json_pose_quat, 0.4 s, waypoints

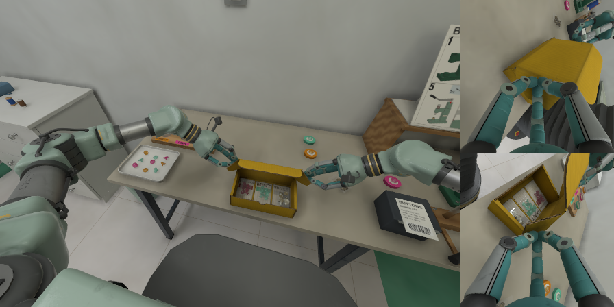R 521 -122 126, 3 79 -62, 89 25 37, 0, tips 0 -7 147, 6 5 148, -9 5 148. L 518 132 129, 9 -78 -62, 6 -61 79, 0, tips 0 9 147, 7 -3 147, -6 -3 147. Base. Head 16 45. Camera 104 23 596, 68 20 -71, 28 -96 0
{"right": {"position": [0.521, -0.122, 0.126], "rotation": [0.219, -0.478, -0.761, -0.380], "gripper": 0.000, "thumb": [0.000, -0.007, 0.147], "index": [0.006, 0.005, 0.148], "middle": [-0.009, 0.005, 0.148]}, "left": {"position": [0.518, 0.132, 0.129], "rotation": [0.438, 0.897, 0.049, 0.026], "gripper": 0.000, "thumb": [0.000, 0.009, 0.147], "index": [0.007, -0.003, 0.147], "middle": [-0.006, -0.003, 0.147]}, "base": [0.000, 0.000, 0.000], "head": [0.280, 0.785]}

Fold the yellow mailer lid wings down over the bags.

{"right": {"position": [0.517, -0.107, 0.124], "thumb": [0.000, -0.002, 0.145], "index": [0.000, 0.000, 0.144], "middle": [-0.003, 0.002, 0.144]}, "left": {"position": [0.514, 0.116, 0.128], "rotation": [0.437, 0.898, 0.048, 0.026], "thumb": [0.000, 0.004, 0.145], "index": [0.001, 0.000, 0.145], "middle": [0.000, 0.000, 0.144]}, "head": [0.282, 0.786]}
